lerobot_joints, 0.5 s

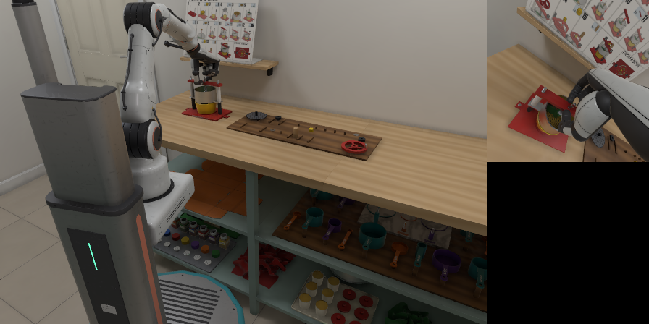R joints -9 24 86 -37 43 30, 775 68 1008, 3 0 -100, 96 -28 3, 10, tips 24 44 154, 25 87 157, 9 64 90, -14 60 80, -31 59 72. Torso joints 467. Base. Camera -795 -582 1495, 84 25 -48, 27 -96 -3
{"j1.pos": -8.5, "j2.pos": 23.8, "j3.pos": 85.6, "j4.pos": -36.7, "j5.pos": 43.3, "j6.pos": 29.7, "grip.pos": 7, "thumb_x.pos": 24.3, "thumb_y.pos": 44.2, "thumb_z.pos": 154.5, "index_x.pos": 25.1, "index_y.pos": 86.6, "index_z.pos": 156.6, "middle_x.pos": 9.2, "middle_y.pos": 64.0, "middle_z.pos": 89.7, "ring_x.pos": -14.1, "ring_y.pos": 60.0, "ring_z.pos": 79.7, "little_x.pos": -31.2, "little_y.pos": 59.4, "little_z.pos": 72.0, "t1.pos": 467.0, "forward.pos": 0.0, "left.pos": 0.0, "turn_left.pos": 0.0}

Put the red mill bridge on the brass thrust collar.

{"j1.pos": -8.5, "j2.pos": 23.8, "j3.pos": 85.7, "j4.pos": -36.8, "j5.pos": 43.2, "j6.pos": 29.8, "grip.pos": 14, "thumb_x.pos": 24.2, "thumb_y.pos": 38.5, "thumb_z.pos": 154.6, "index_x.pos": 24.2, "index_y.pos": 93.8, "index_z.pos": 156.7, "middle_x.pos": 9.2, "middle_y.pos": 62.8, "middle_z.pos": 98.1, "ring_x.pos": -14.1, "ring_y.pos": 56.9, "ring_z.pos": 86.4, "little_x.pos": -30.8, "little_y.pos": 56.8, "little_z.pos": 77.2, "t1.pos": 467.0, "forward.pos": 0.0, "left.pos": 0.0, "turn_left.pos": 0.0}
